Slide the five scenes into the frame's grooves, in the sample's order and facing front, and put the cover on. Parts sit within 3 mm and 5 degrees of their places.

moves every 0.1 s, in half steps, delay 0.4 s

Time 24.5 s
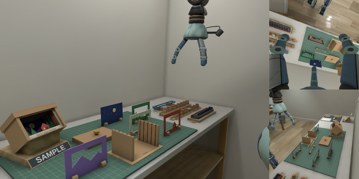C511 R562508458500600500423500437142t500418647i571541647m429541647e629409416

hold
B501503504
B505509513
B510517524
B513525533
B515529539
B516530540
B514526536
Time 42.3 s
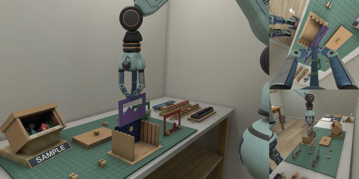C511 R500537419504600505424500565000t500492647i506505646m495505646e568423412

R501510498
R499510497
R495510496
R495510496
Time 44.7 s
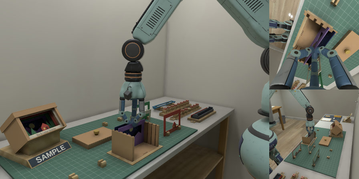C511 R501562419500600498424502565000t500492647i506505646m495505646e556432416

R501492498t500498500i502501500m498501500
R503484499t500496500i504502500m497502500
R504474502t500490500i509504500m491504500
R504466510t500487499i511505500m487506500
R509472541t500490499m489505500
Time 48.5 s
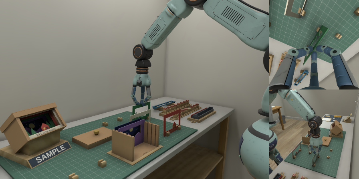C511 R511563495500600500424500565007t500489646i512507646m491505647e562445451

R500484500i496497500
R501466498t500501499i499499499m501499499
R499438491t500506497i494496495m507496496
R498418480t500511495i488493491m513492492
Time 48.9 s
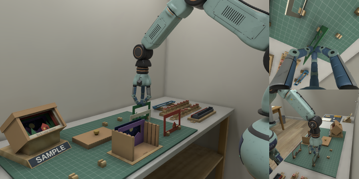C511 R511562495500600500424500565005t500488647i507505647m492505646e562445451

R495416455t500513494i485491490m516491490
R493426430
R490444411
R488462399501500498500i486492490
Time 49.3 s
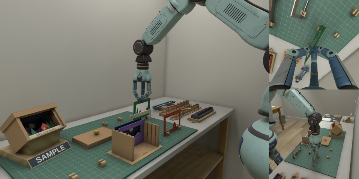C511 R511552494499600500424499565001t500489646i506503646m493504646e566438446

R486476394
R487484392501500498500
R489494393502500496500
R488498391
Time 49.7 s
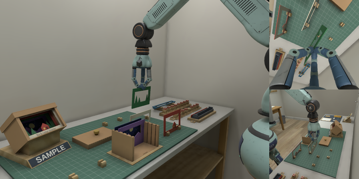C511 R509538477500600501424499565000t500490646i505503646m494504645e571428434

R488500391501500498500
R488500391501500498500
R487502392502500496500
R486502394
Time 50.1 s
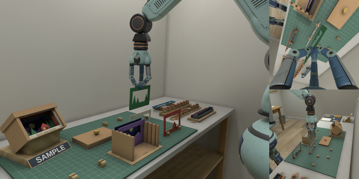C511 R507535454502600503424499565000t500490646i505503645m494504645e573423423

R490504407500500500500
R492506427500500500500
R495512456
R497516481
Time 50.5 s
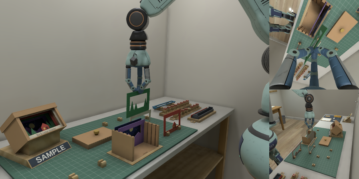C511 R504535427504600505424499565000t500490646i505503645m494504645e572421415

R500512496
hold
R500500500
hold
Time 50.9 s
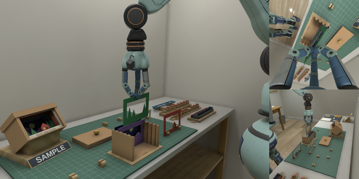C511 R503538416504600505424499565000t500490646i505503645m494504645e570422411

hold
R498502499502504496500
R499504497501508492500
R499508497
R498510499
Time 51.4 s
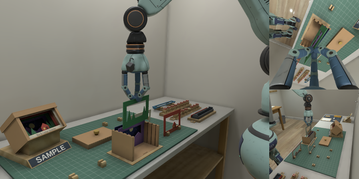C511 R503538416504600505424499565000t500490646i505503645m494504645e569422411

R500510500
R500510500
R497510497
R495510496
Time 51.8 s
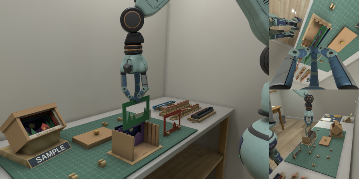C511 R503540415507600505426502567000t500490646i505503645m494504645e567424411

R497510497
R500510500
R500508500
hold
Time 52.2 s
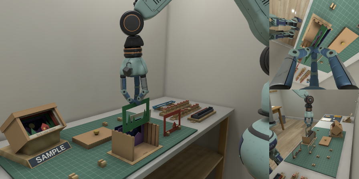C511 R502542415507600505426502567000t500490646i505503645m494504645e565425411

R500500500
hold
R500498500
R500488500
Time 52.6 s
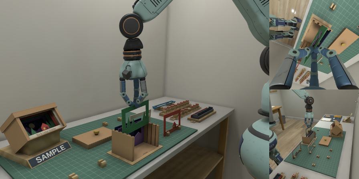C511 R502544415507600505426502567000t500490646i505503645m494504645e564425411

R500478500
R503474503
R504476506
R505486504
R502496501
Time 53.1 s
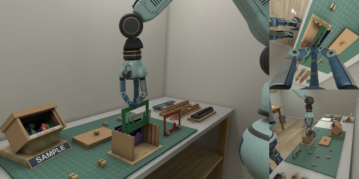C511 R502542415507600505426502567000t500490646i505503645m494504645e566424411

hold
hold
R499504502
R497508501502500501500
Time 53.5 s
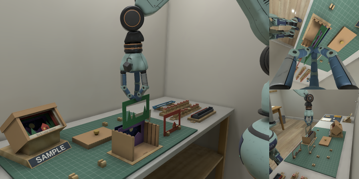C511 R503538415507600505426502567000t500490646i505503645m494504645e568423411

R498512499
R501512498
R500510500
R498510499
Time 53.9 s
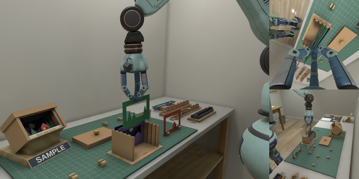C511 R503538416507600506426501567000t500490646i505503645m494504645e568423411

R497510497
R495508496
R497510497
R500512500
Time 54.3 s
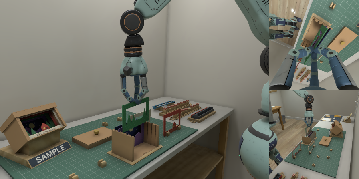C511 R503541415507600506426501567000t500490646i505503645m494504645e566424411

hold
hold
hold
R504512502497500503500
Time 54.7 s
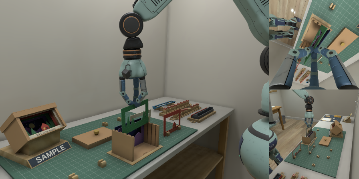C511 R502544415507600506426501567000t500490646i505503645m494504645e565425411

R505526504493500506500
R507542505493500506500
R505552504493500506500
R503558503
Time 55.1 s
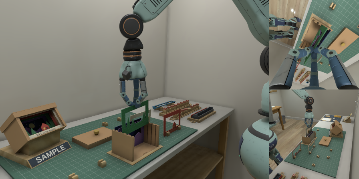C511 R503545415506600505426501567000t500490646i505503645m494504645e565425411

R501554503
R500542500
R500526500
R503512499
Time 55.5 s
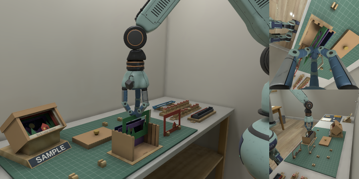C511 R503555416503600501426502567000t500490646i505503645m494504645e561429413

hold
R500500500
hold
Rt500508496i489494493m511494493
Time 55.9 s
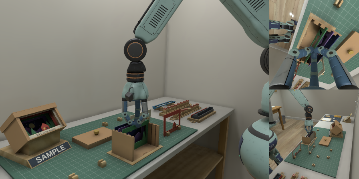C511 R503562416503600501426501567000t500490646i505503645m494504645e557432414

R501500498t500503499i496498498m504498498
R501498498t500499500i501501500m499501500
R501492498t500497500i503501500m497501500
R503484499t500495500i504502500m496502500
R506474500t500487500i512506500m489506500
R511468505t500490500i512507500m489506500
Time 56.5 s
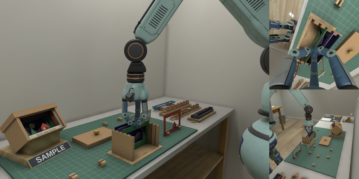C511 R503562416503600501426501567002t500489646i506504646m493505646e557431414

R525472524t500494500i509505501m491504501
R541482546m495502501
R556492563
R563498572500498500500
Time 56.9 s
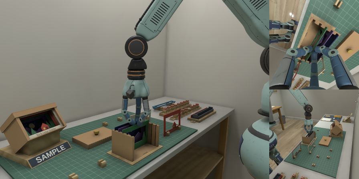C511 R504557416502600501426501567017t500481646i513507646m487508646e561428414

R564500575
R566500576499498502500
R566500576499498502500
R564500575500498500500
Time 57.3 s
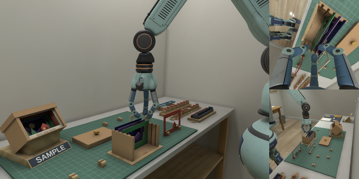C511 R516554429502600500426501567029t500477646i519511647m481511646e569424419

R564500575
R563500572502498501500
R554502562
R542506550
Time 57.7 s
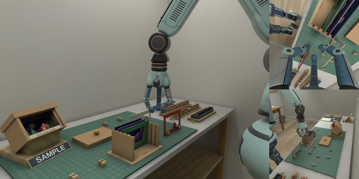C511 R528554443500600499425501566029t500477646i519511647m481511646e577421425

R526512531
R512514514
R505510504
hold
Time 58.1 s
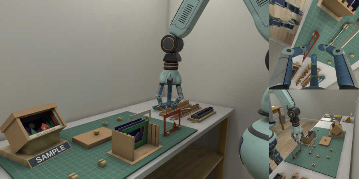C511 R541554458499600500424500565029t500477646i519511647m481511646e581420430

hold
hold
R498510499t500504500i495497500m504498500
R497518501
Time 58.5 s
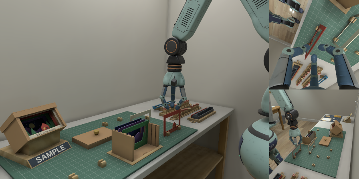C511 R543557461500600500424500565029t500477646i519511647m481511646e581421432

R499522502498500499500t500504500m504498500
R500522500t500504500i495497500m504498500
R501518498t500504500i495497500m504498500
R503510499t500504500i495497500m504497500
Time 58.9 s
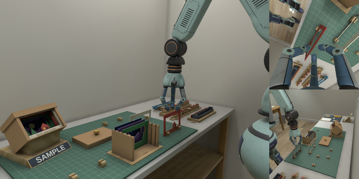C511 R543559461500600500424500565022t500481646i516509647m483510647e579422433

R503504497t500504500i495497499m504497500
R503502497t500504500i495497499m504497500
R503500497t500504500i495497500m505498500
Rt500504500m505498500
